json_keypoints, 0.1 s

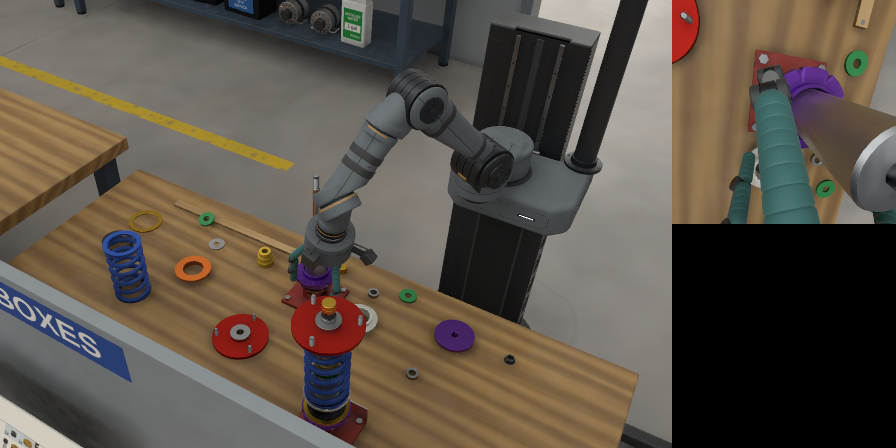R 492 -238 79, -14 -19 -97, -59 -77 24, 108. Base. Camera 1413 295 1159, -67 -36 -65, -49 87 2
{"arm": {"points": [509.0, -215.0, 195.0, 529.5, -189.0, 63.1, 453.8, -287.6, 94.0]}, "base": [0.0, 0.0, 0.000]}

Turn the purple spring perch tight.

{"arm": {"points": [523.6, -234.6, 194.2, 552.4, -219.7, 62.8, 445.2, -277.1, 92.3]}}
